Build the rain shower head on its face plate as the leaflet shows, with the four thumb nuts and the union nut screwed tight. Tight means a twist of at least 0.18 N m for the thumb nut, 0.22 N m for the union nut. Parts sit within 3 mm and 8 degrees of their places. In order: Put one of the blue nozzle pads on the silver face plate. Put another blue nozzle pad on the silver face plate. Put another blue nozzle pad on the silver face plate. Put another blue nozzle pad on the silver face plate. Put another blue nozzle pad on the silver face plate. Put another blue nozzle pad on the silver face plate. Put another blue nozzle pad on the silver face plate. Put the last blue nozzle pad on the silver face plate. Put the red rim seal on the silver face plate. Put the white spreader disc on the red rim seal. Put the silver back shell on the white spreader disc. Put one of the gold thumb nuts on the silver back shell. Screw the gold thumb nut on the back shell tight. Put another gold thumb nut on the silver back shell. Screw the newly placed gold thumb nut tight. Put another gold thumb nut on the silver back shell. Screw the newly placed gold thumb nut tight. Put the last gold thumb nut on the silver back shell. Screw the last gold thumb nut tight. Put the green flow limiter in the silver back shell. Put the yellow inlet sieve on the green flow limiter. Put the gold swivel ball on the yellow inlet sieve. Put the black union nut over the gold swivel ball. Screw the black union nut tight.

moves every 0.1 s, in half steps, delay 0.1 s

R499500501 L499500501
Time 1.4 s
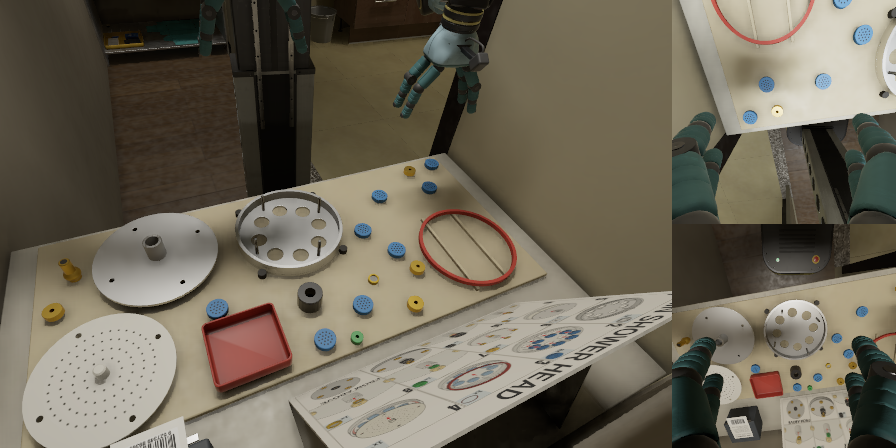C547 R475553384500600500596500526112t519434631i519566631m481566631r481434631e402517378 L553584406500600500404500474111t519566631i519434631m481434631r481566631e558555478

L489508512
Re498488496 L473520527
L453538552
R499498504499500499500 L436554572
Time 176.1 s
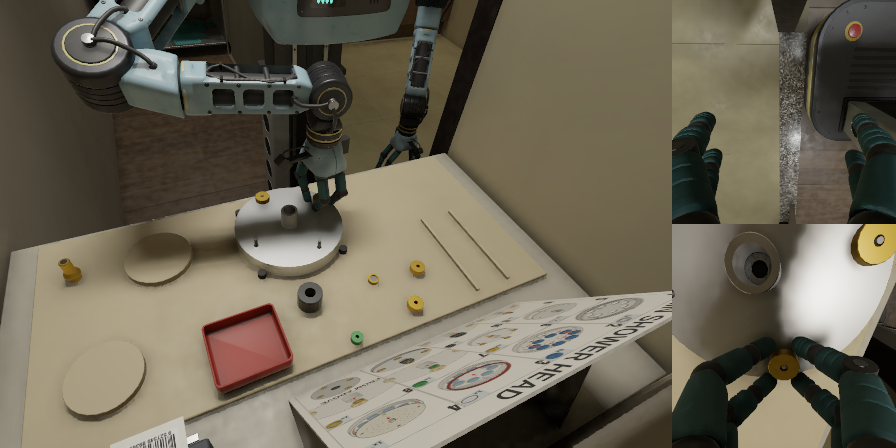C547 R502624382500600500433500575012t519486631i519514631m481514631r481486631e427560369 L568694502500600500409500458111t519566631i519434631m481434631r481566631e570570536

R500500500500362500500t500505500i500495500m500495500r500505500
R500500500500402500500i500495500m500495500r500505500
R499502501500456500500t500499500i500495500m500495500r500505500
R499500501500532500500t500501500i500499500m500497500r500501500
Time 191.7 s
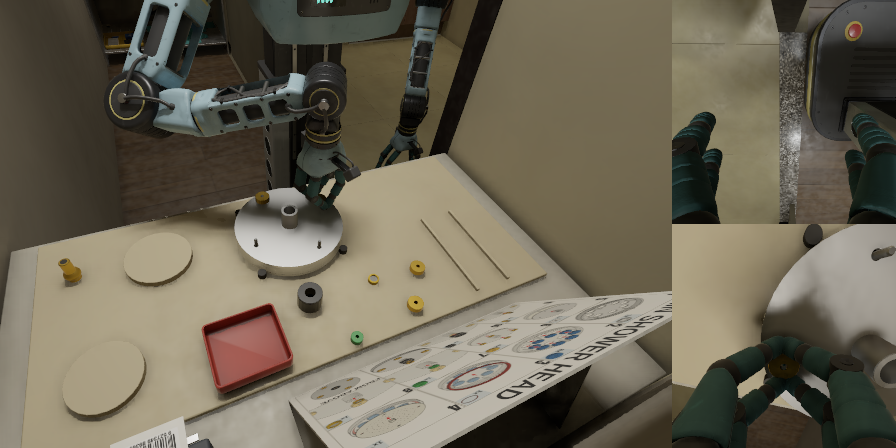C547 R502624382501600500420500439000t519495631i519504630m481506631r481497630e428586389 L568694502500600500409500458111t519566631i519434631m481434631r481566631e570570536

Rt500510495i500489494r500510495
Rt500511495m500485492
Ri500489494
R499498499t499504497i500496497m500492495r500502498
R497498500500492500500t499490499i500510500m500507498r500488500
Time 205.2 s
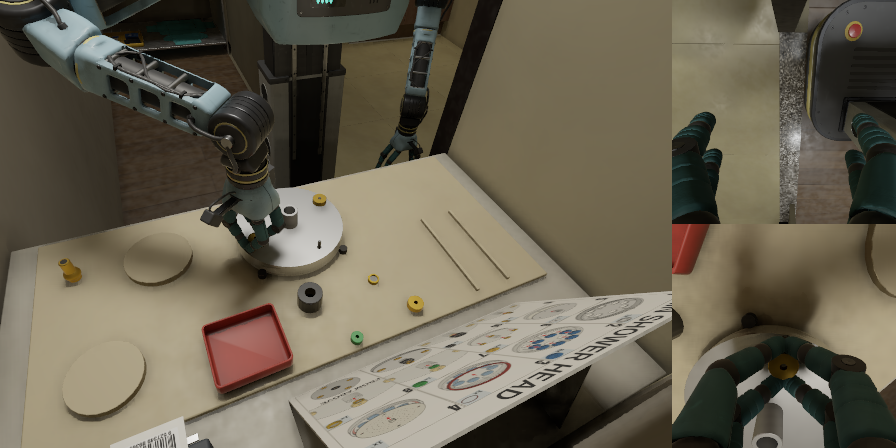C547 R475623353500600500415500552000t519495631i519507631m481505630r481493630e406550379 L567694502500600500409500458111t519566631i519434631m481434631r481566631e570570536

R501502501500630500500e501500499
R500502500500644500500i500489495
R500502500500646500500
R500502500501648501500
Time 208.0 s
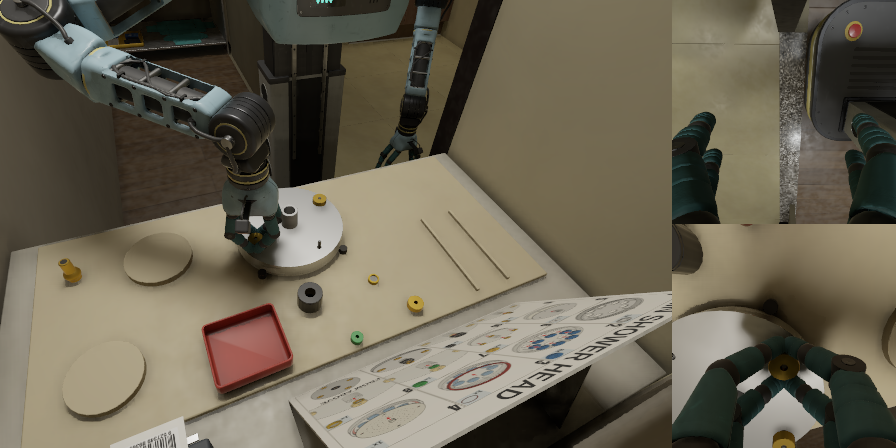C547 R475624353500600499400500498000t519495631i519507631m481506630r481493630e406556381 L567694502500600500409500458111t519566631i519434631m481434631r481566631e570570536

hold
hold
R501500501500492500500t499503498i500493497m500497498r500504498
R501500501500450500500t499496500i500501499m500503500r500497500
R500500500500404500500t499492500i500507500m500508501r500493501
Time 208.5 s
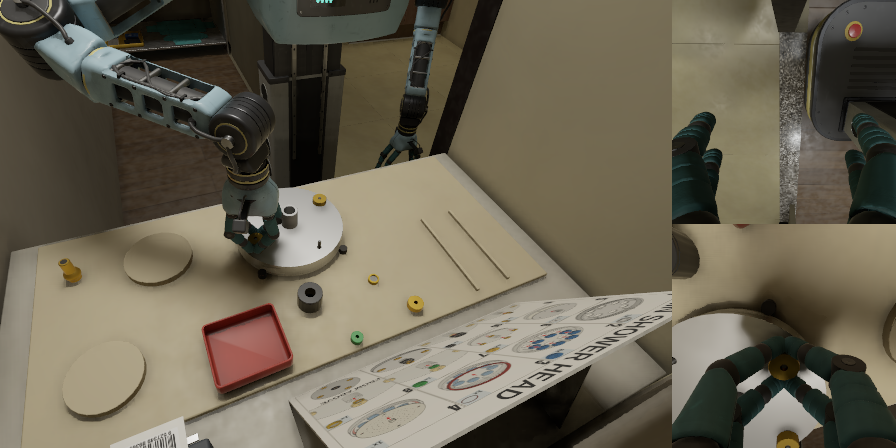C547 R475624353500600499400500499000t519495631i519507631m481506630r481493630e406556381 L567694502500600500409500458111t519566631i519434631m481434631r481566631e570570536

R499500501500370500500t500492500i500507500m500508501
R499500501500358500500t500493500i500506500m500508501r500495501
R500498500500354500500t500497500i500503500m500504500
R500498500500354500500i500501500m500501500
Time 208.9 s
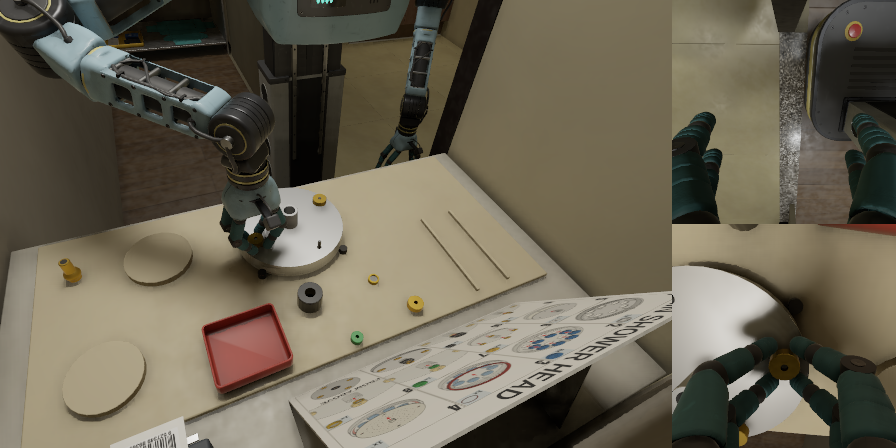C547 R475624353500600500422500438011t519486631i519514631m481514631r481487631e405555381 L568694502500600500409500458111t519566631i519434631m481434631r481566631e570570536

R500500500500354500500t500501500m500499500
R500500503500354500500e501490496
R501500501500352500500
R500498500500352500500
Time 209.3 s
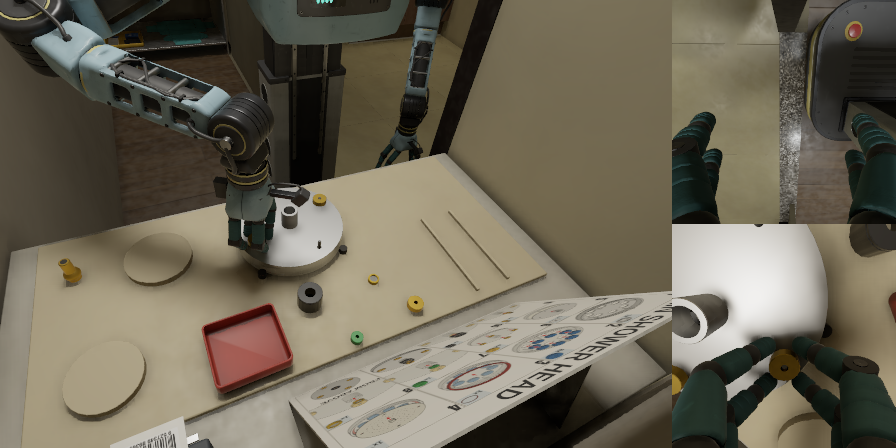C547 R475624353501600500499500400013t519486631i519515631m481514631r481486631e406554381 L568694502500600500409500458111t519566631i519434631m481434631r481566631e570570536

R500500500500354500500
R500500500500354500500
R500500500500354500500
R500498500500354500500
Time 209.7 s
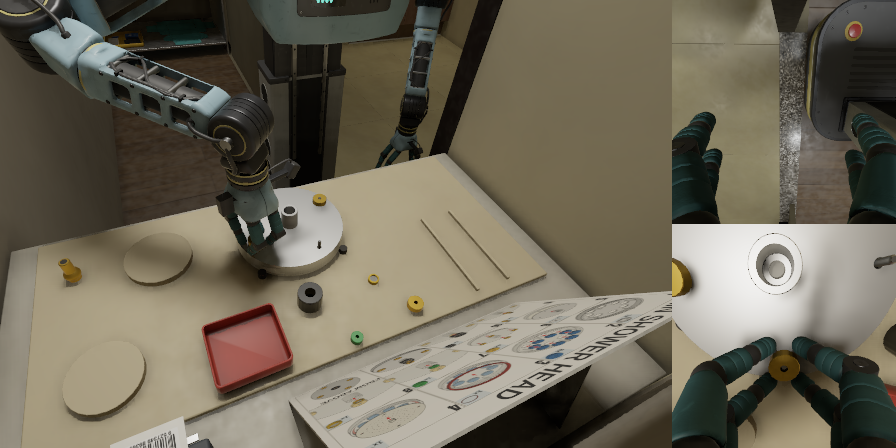C547 R475624353501600501576500436012t519486631i519515631m481514631r481486631e406553380 L568694502500600500409500458111t519566631i519434631m481434631r481566631e570570536

R499500501500354500500e501490496
R499500501500354500500
R500500500500354500500
R501498501499352499500
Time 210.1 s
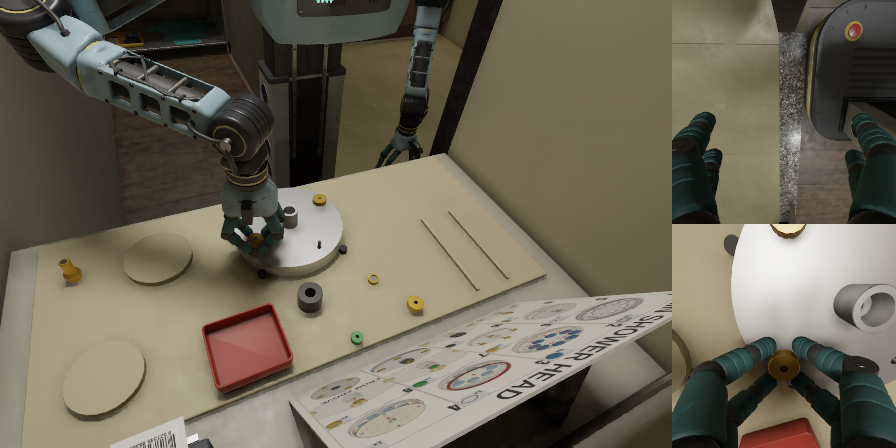C547 R475624353500600501598500518012t519486631i519515631m481514631r481486631e406552380 L568694502500600500409500458111t519566631i519434631m481434631r481566631e570570536

R501498501499352499500
R500498503497354500500
R499500501499354501500
R499500501499354501500
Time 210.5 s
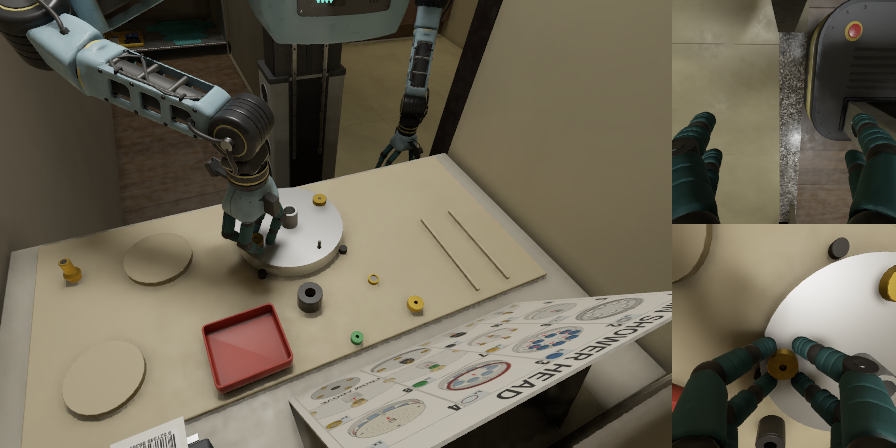C547 R475624353500600501548499588012t519486631i519515631m481514631r481486631e406552380 L567694502500600500409500458111t519566631i519434631m481434631r481566631e570570536

R500500500500354500500e501490496
R500500500500354500500t500504500i500495500m500495500r500505500
R500498500500354500500
R500498500499362499500t500504500i500495500m500495500r500505500
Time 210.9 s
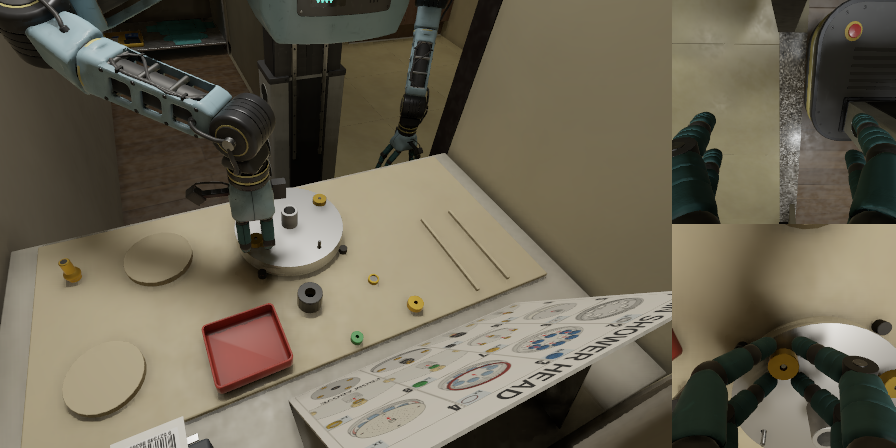C547 R475624353500600501463499593010t519487631i519514631m481513631r481487631e406550379 L567694502500600500409500458111t519566631i519434631m481434631r481566631e570570536

R500500503499402499500t500504500i500495500m500495500r500505500
R499502501500456500500t500504500i500495500m500495500r500505500
R500502500500532500500t500500499i500498499m500499499r500501499
R500502500500592500500t500502498i500494497m500495497r500506497
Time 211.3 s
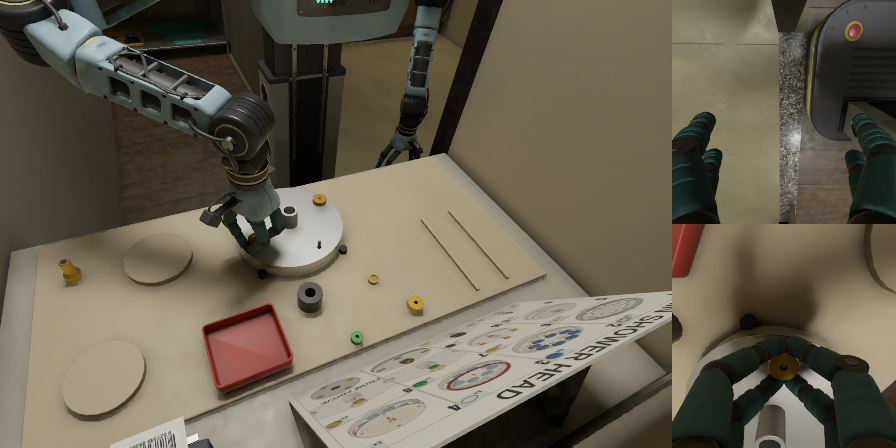C547 R475624353500600500415500553000t519492631i519509632m481507631r481492632e406550379 L567694502500600500409500458111t519566631i519434631m481434631r481566631e570570536

R501500501500630500500t500506497i500490495m500490495r500510495
R501500501500644500500t500507497i500489494m500487494r500512494
R501498501500646500500e501500499
R501498501500646500500t500506498i500490495
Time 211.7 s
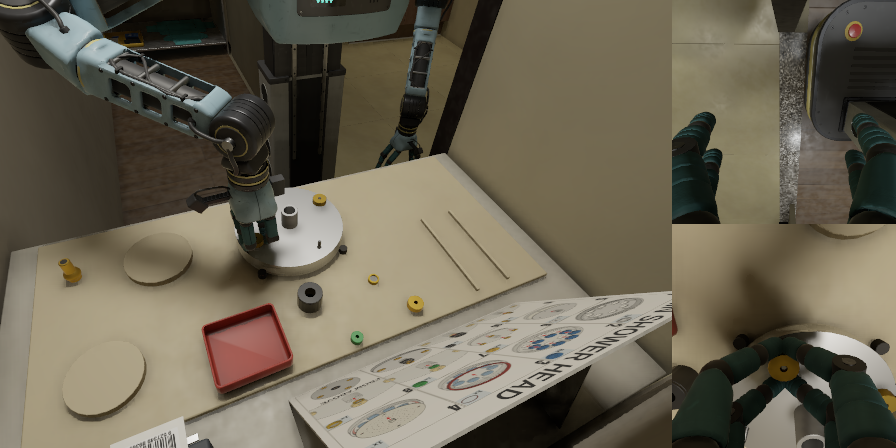C547 R475624353500600500464500593000t519493630i519505630m481506630r481495630e406551379 L567694502500600500409500458111t519566631i519434631m481434631r481566631e570570536

R500498500500646500500
R500498500501648501500
R500498500501648501500
R500498500500648500500
